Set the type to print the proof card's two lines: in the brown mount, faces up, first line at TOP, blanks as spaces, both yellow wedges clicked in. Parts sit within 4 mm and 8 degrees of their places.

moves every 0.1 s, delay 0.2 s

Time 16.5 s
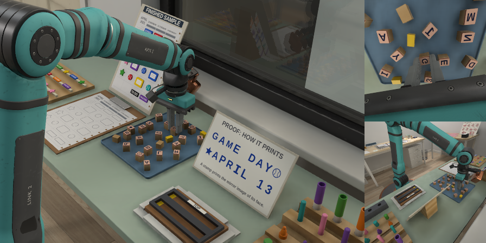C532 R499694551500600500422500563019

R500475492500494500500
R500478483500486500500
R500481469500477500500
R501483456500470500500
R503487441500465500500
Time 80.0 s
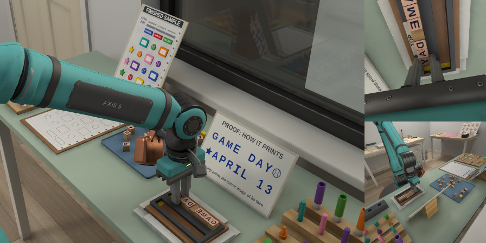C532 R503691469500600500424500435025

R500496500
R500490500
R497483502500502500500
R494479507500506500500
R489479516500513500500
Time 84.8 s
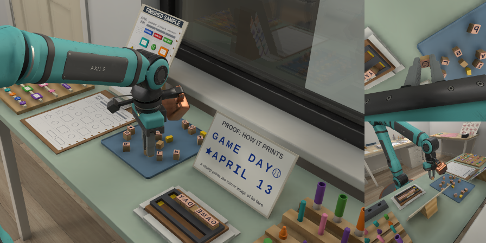C532 R483680501500600500468500595019

R524504457499550499500
R524505458499549499500
R521507462499543499500
R517508469499536500500
R511508478499526500500
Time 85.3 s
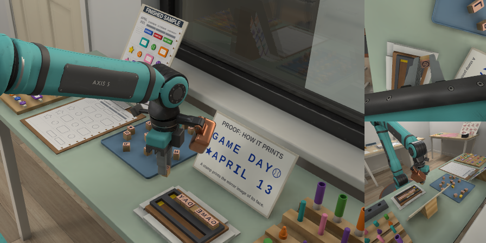C532 R494681482500600500544500590019

R507506486500517500500
R504503493500508499500
hold
hold
R499499499
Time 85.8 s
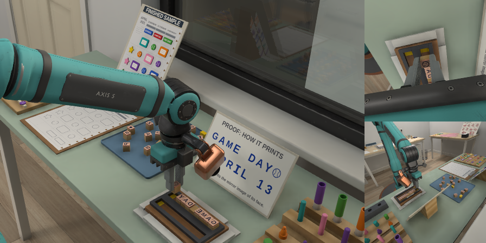C532 R499684473500600500575500566019

hold
R499500499
R499504499
R500509499
R500512499
R500512500
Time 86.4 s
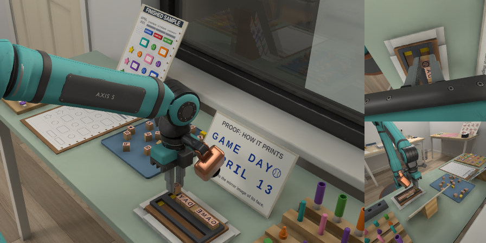C532 R499685473500600500575500566019

R500510499
R500508499
R500505498
R500502498
R500500498
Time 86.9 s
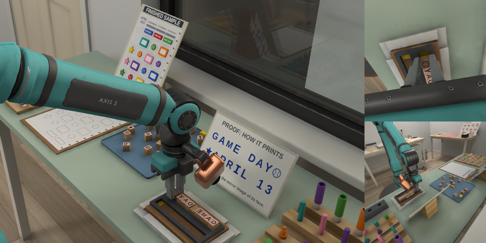C532 R500690472500600500575500566019

hold
hold
R500500500500500500510
R500500500500500500509
R500498500
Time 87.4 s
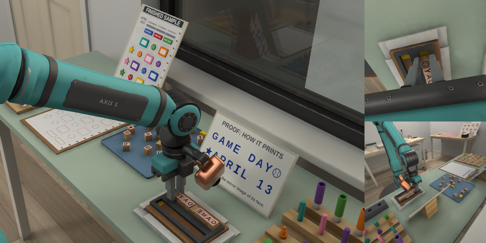C532 R500691472500600500575500566019

R499492499
R498486500
R496481506500497500500
R494479514500492500500
R489479525500485500500
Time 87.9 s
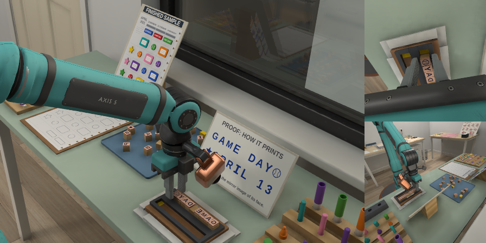C532 R500689472500600500575500566028

R484482536500479500500
R478486549500472500500
R475491558500467500500
R472495563501464501500
R471497564501464501500
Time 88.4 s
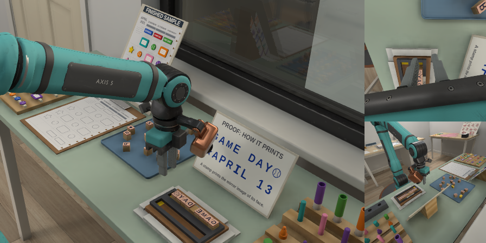C532 R494680487500600499553500585028

R471498565501464501500
R471499565501463500500
R472502565501463500500
R471504564501463501500
R472508565501464501500
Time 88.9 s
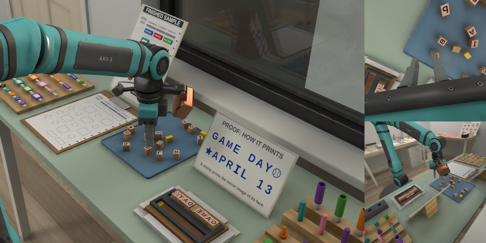C532 R481679516501600499499501600028

R472511564501464501500
R475515557501468500500
R479516547501473500500
R485514532501481501500
R491512521501488501500
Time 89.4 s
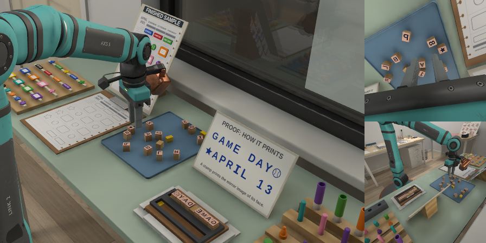C532 R469684544501600499447501585028

R496507510
R498503504501498500500
hold
R500499499
hold
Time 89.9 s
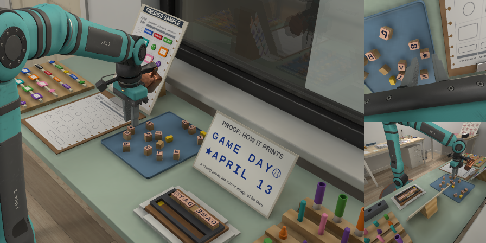C532 R466688552500600500435500576028

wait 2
R500504499
R500509499
R500515499
R500516499
R500511499
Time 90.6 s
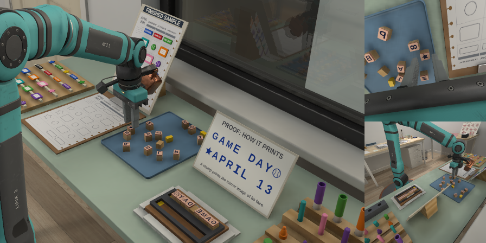C532 R466690551500600500435500576028

R500504499
hold
R499499499500500500472
hold
hold
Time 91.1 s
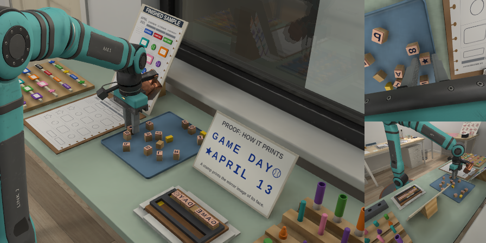C532 R466694551500600500435500576028

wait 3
R500492499
R500486499
R500478499
R501475498
R503476492500497500500
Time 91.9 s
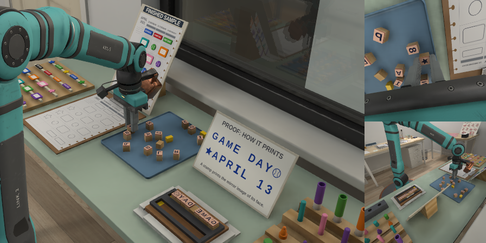C532 R466693551500600500435500576019

R506478485500494500500
R511481472500488500500
R517483460500484500500
R523488446500478500500
R526491437500475500500
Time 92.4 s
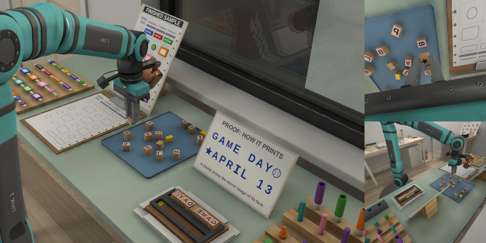C532 R468683547500600500430500572019

R529495432499472500500
R529497430499472499500
R530499430499471499500
R529499430500471499500
R530499430500471499500
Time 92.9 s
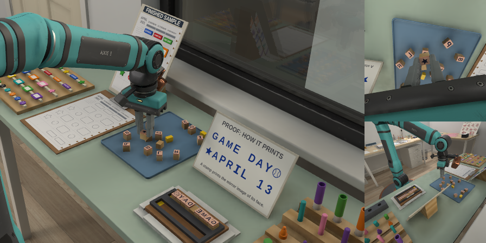C532 R480679520499600501408499540019

R530499430499472499500
R530499430499472499500
R530500430499471499500
R529501429499471500500
R529502429498471500500
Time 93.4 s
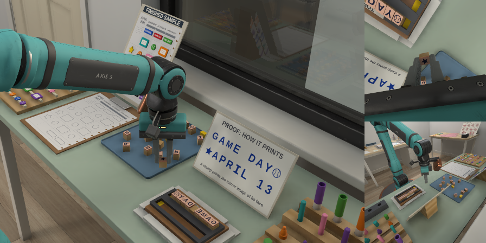C532 R493679489500600501400500496019

R529503430498472499500
R529505431499472499500
R526506439499475499500
R522507449499479500500
R516507464498486499500
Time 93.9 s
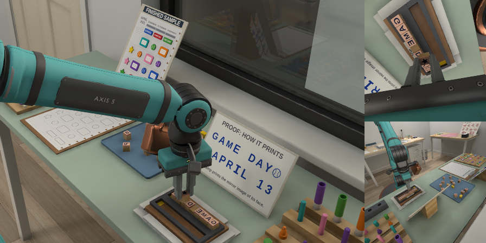C532 R506681458500600501412500453019

R510506476499491499500
R505503487
R502501494499498500500
R500500499
hold
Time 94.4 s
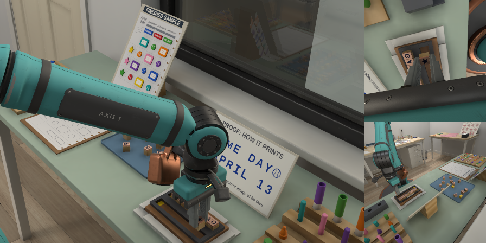C532 R513684442500600501424501435019

hold
hold
hold
R500504498
R500509498501501500500
R500513498
